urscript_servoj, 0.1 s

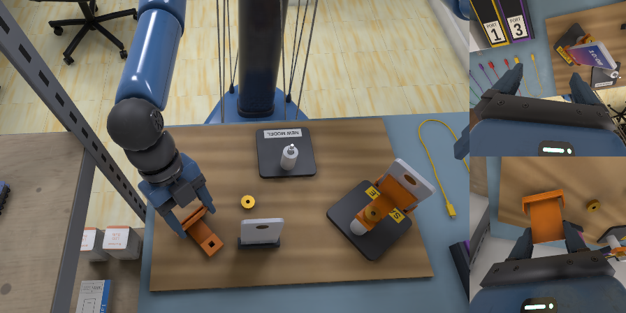R joints 5 22 70 18 -74 -47, 639 -202 928, 33 27 -91, -63 77 0, 59. L joints 6 32 86 2 -112 154, 622 269 1086, 10 -2 -99, -35 -93 -2, 94. Torso joints 816. Base. Camera 838 -128 1509, -49 1 -87, 5 100 -1
servoj([0.0946, 0.3816, 1.2234, 0.3147, -1.2992, -0.8202]) # right
rq_move(95) # right
servoj([0.1115, 0.5607, 1.4972, 0.0350, -1.9561, 2.6818]) # left
rq_move(0) # left
set_torso([0.816])
set_base([0.000, 0.000, 0.0000])

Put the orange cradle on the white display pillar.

servoj([0.0892, 0.3695, 1.3101, 0.3048, -1.3658, -0.7831]) # right
rq_move(117) # right
servoj([0.1120, 0.5595, 1.5001, 0.0353, -1.9574, 2.6814]) # left
set_base([0.000, 0.000, -0.0003])
